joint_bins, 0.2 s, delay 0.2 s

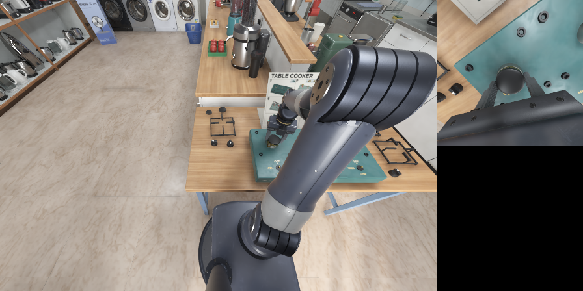R joints 17 26 97 0 56 -2, 441 -116 102, 0 0 -100, -27 -96 0, 59. Torso joints 461. Base. Head 0 55. Camera 13 153 656, 57 0 -82, 0 -100 0

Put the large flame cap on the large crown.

128 128 128 129 127 126 171 128 128 128 128 128 128
